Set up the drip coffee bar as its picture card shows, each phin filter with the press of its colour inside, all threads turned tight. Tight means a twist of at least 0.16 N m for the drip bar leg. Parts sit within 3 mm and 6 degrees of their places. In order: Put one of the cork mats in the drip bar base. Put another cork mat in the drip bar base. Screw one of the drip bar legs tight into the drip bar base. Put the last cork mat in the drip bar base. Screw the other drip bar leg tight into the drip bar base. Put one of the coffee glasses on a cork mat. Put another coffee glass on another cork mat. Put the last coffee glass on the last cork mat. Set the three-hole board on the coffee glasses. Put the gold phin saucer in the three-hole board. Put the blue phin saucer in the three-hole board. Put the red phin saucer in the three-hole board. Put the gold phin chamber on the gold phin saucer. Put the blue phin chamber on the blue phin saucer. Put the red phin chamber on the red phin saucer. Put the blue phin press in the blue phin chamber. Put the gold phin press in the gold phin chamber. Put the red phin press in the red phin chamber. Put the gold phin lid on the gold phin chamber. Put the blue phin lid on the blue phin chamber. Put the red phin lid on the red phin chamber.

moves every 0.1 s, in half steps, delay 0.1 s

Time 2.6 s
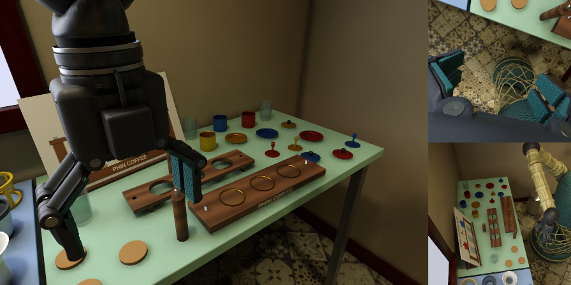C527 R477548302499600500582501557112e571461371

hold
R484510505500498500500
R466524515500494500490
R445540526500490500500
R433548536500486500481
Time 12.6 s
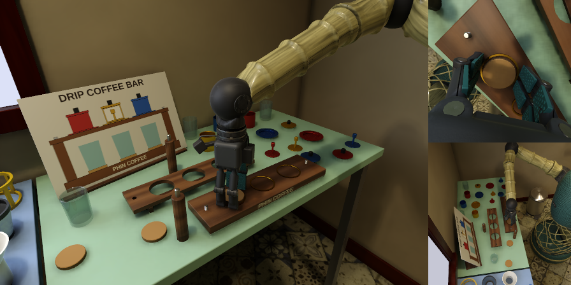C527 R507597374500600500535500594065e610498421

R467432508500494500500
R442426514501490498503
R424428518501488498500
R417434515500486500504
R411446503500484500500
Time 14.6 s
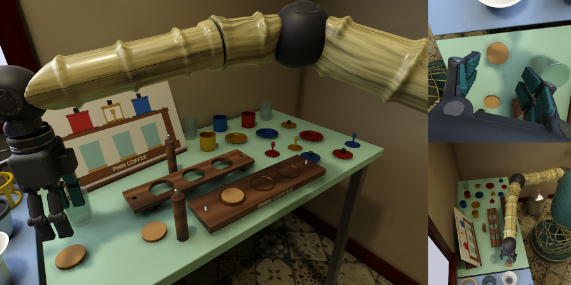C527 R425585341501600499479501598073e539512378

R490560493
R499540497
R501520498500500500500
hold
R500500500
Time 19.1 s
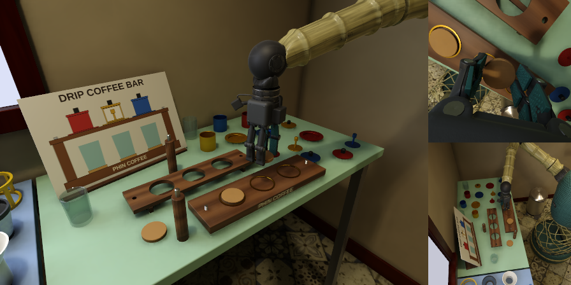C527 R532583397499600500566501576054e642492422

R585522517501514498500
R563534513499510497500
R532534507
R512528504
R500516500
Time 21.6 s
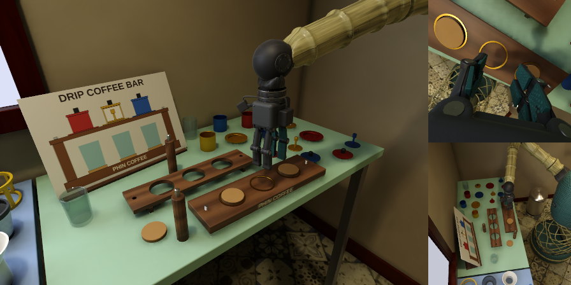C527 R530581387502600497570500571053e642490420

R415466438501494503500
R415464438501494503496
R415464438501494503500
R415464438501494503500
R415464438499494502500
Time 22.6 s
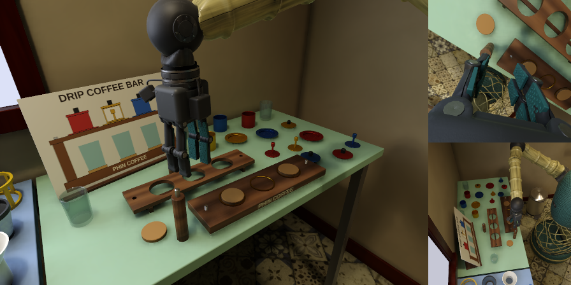C527 R484562354500600500562500578045e593478403

R469516480
R490524493500498500500
R500518500
hold
hold
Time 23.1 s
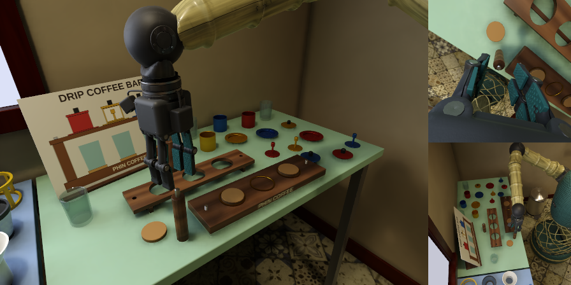C527 R478566351500600500561500579045e584480400

hold
R501522498500500500497
R501544498
R501554498
R500552500e489514504
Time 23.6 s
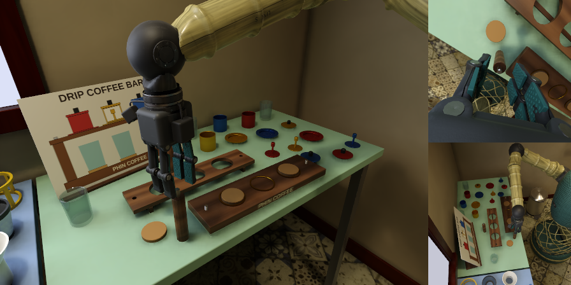C527 R478572351500600500561500579042e583482400

R500550500
R500544500
R500540500
R501534498
R501520498
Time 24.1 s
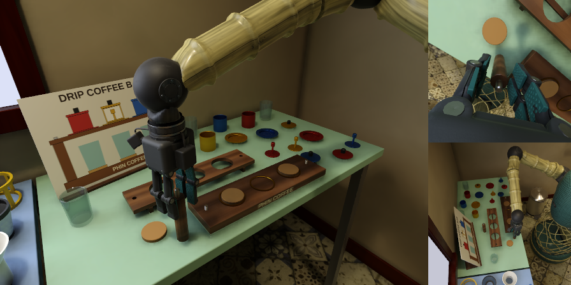C527 R478584351500600500561500579042e580487401

hold
hold
R500498500499500502460
R498498499499500502460
R500498500500500500460
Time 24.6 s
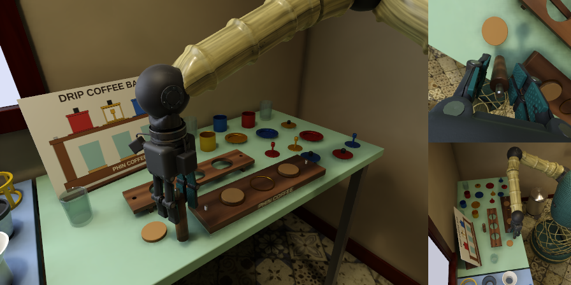C527 R478586351500600500561500579042e579488402

R500500500500500500472
hold
hold
hold
hold
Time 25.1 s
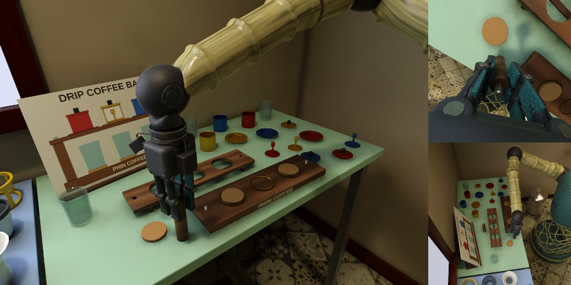C527 R478586351499600499561501579025e579488402

R502480501
R504458504
R519438520500496500500
R537434538501492498500
R548438548500492500500e568476520
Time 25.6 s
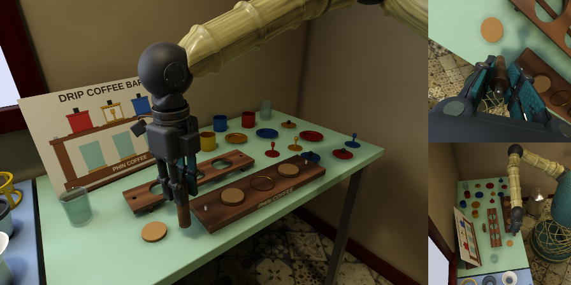C527 R481576354499600500559501580025e584485403

R548450548500492500500e566480519
R537476538501494498500
R526500528501496498500
R513516515
R504520504
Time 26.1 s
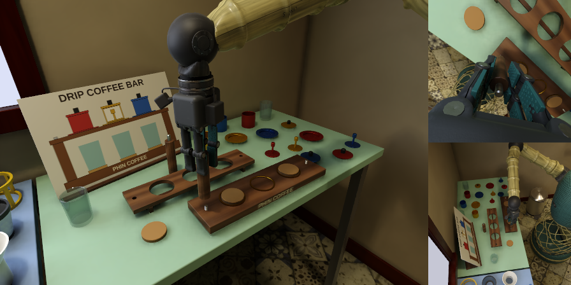C527 R491569364499600500555500584025e599482408

R500514500
hold
hold
hold
R501510498
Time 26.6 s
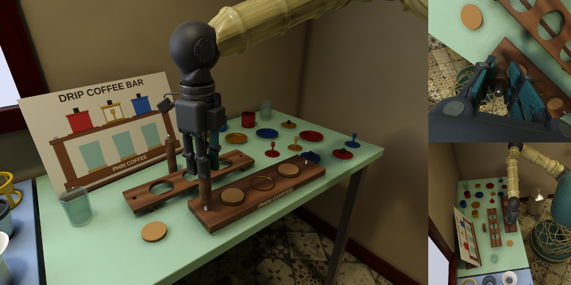C527 R491571364500600500555500584025e599483409

R501520498
R498524499
R497520501
R500518500
R500514500
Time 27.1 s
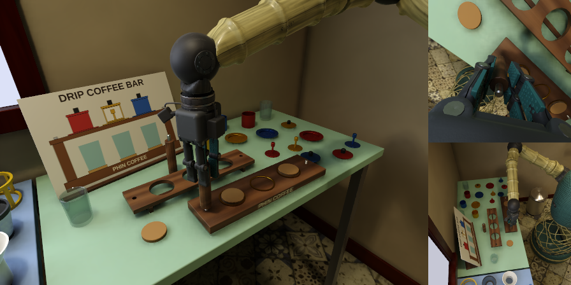C527 R491576364500600500555500584025e597485410

R500508500
hold
hold
R500502500500546500500
R501502498500594500500e495456469
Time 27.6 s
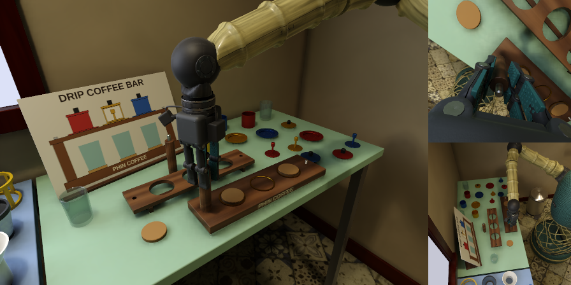C527 R491577364500600500555500584025e597486410

R499502497501612498500
R499502497501610498500e491444455
R499502497501612498500
R497502496503612499500
R496502496503612499500e483442440
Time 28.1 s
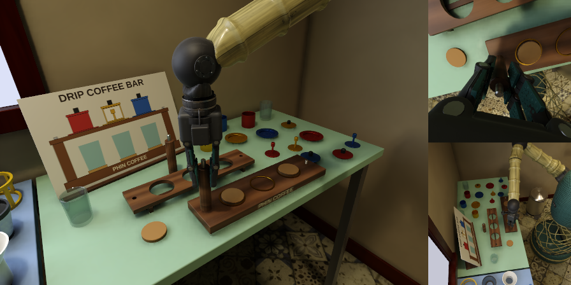C527 R492577364499600500600500492024e596473400

R496504496500612500500e481440435
R496504496500612500500
R495504497500612500500e480446428
R495504497500612500500
R495504497503612499500e474452418
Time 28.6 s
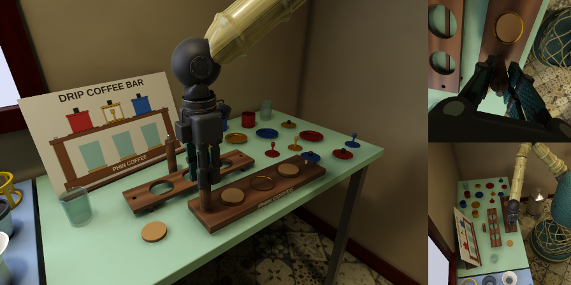C527 R492577364500600500543500410024e592458383

R496504498503612499500e470452412
R496504498502612501500
R496504498503612499500e467460404
R496504498503612499500
R496504498504608497500
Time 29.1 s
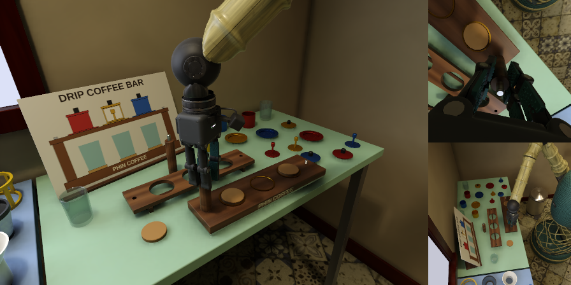C527 R492577364500600499444499417023e586446362

R496504500504604497500e472484430
R497504501504602497500e483494463
R497504501504602497500e491500487
R497504501503602499500e494500495
R498504499503602499500e493502496
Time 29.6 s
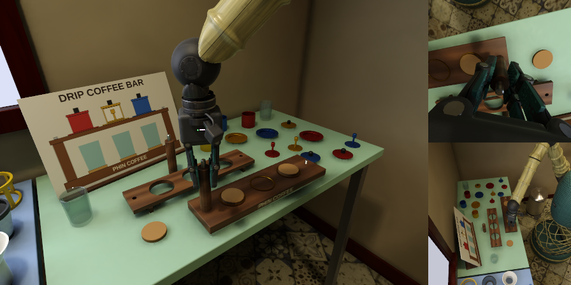C527 R492577364500600499400500500023e582442349

R498504499504602497500e493502496
R498504499501602498500e495502497
R498504499501596498500e496504503
R498504499501580498500e499506515
R498504499501558498516e504508524
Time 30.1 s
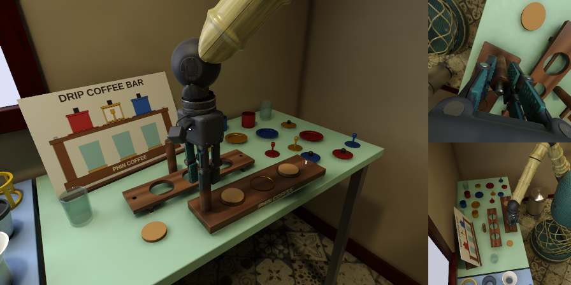C527 R492577364500600500439500579023e582442349

R498504499500532500500
hold
hold
R500500500500486500500
R500500500500446500500
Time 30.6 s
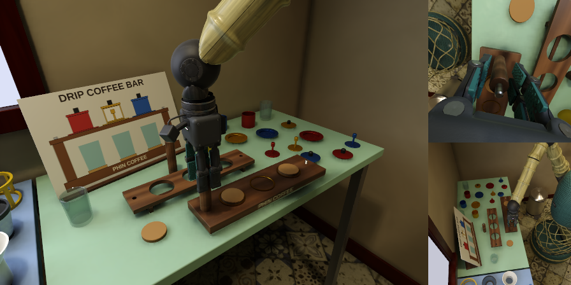C527 R491578364500600500456500590039e582443352

R500500500498408499500
R500500500498394499500
R499500502500392500500
R500500500499392502500
R500500500499394502500e522544578
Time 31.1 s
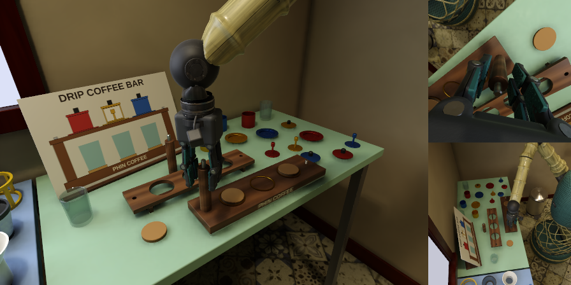C527 R491578364500600500403500524039e588450371

R500500500500394500500
R498498499500392500500
R498500499498392499500
R502500501498392499500
R500500500498392499500e512552553
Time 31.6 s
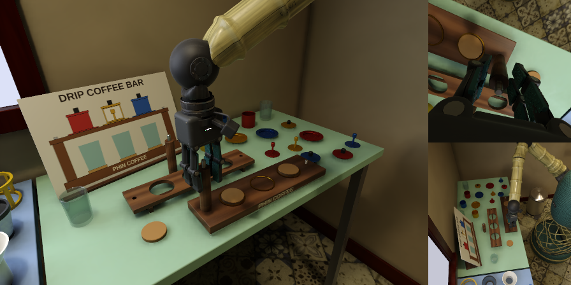C527 R491578364500600500428501430039e593464391

R498500499500392500500
R500500500499392502500
R500502500497392501500
R500502500498394499500
R499500497500394500500
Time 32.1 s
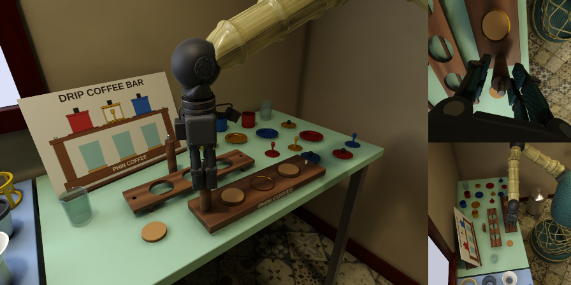C527 R491578364500600500521500402039e596478405

R500500500500392500500
R502500501500392500500
R500500500500392500500
R499500497498392499500
R499500497498392499500
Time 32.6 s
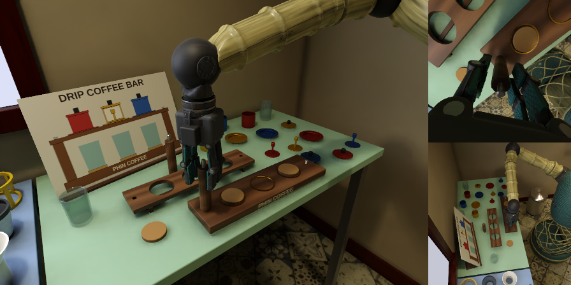C527 R491578364499600500594501466039e597492413

R500502500500392500500
R500500500500392500500
R500500500500392500500
R500500500500396500500
R500500500500408500500
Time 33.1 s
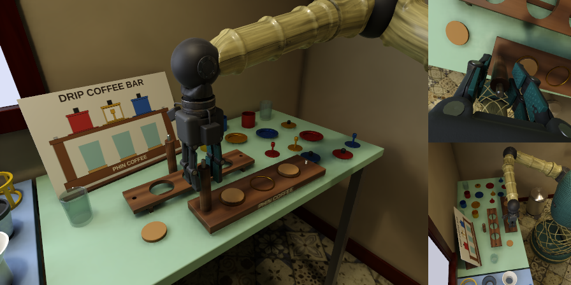C527 R491578364500600500584500554039e597503419

R498500499500444500500
R498500499500480500500
hold
R501500498
hold
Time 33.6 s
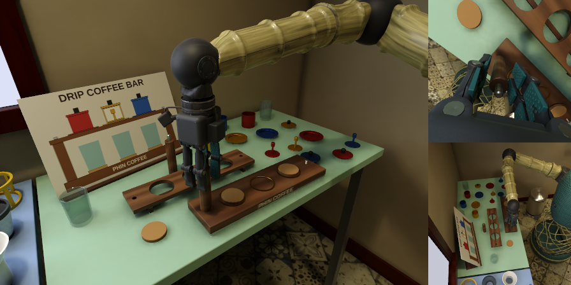C527 R491578364500600500553500585039e597507420

R500500500500502500461
hold
hold
hold
hold
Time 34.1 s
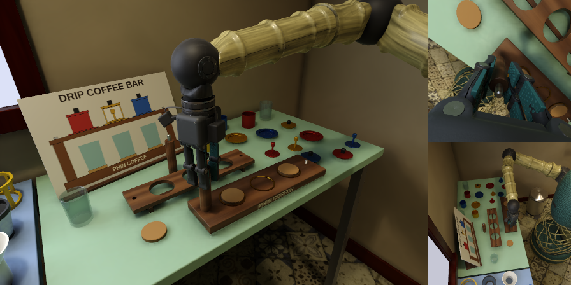C527 R491578364500600500554500584025e597507420

R500500500500526500500
R501500498500570500500
R501500498500598500500
R499500497500606500500
R499500497500606500500
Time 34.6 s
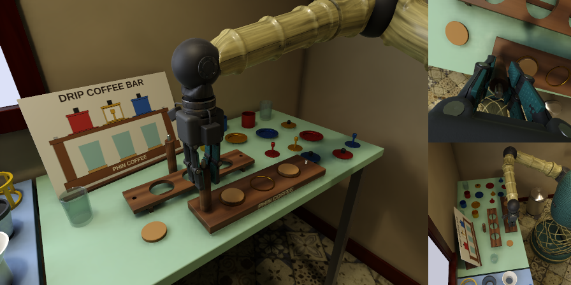C527 R492578364499600500589501545025e597503418

R499500497500606500500
R497500496501606498500
R496500496501606498500
R496500496500606500500
R495500497502606501500
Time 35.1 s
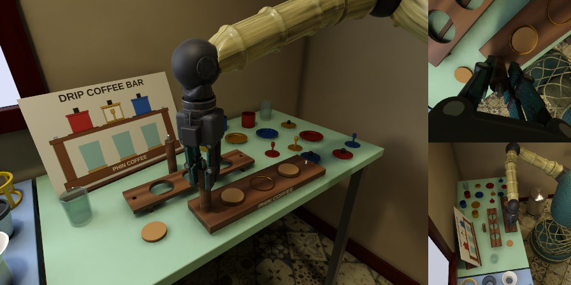C527 R492578364500600500587500450025e597492413

R495500497502608501500
R494500499502610501500
R494502499501610503500
R494502499503610504500
R494502499504612502500
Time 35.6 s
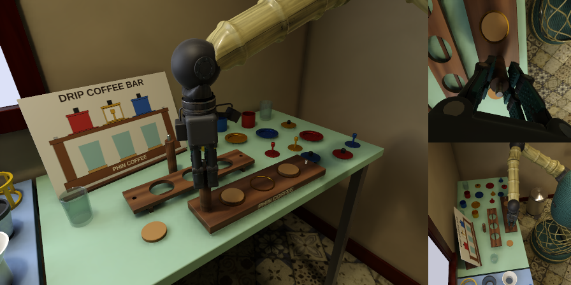C527 R492578364501600499503499400024e596479405

R495502502502614501500
R495502502502612501500
R495502502504612500500
R495502502504612500500e479436425
R495502502503612499500
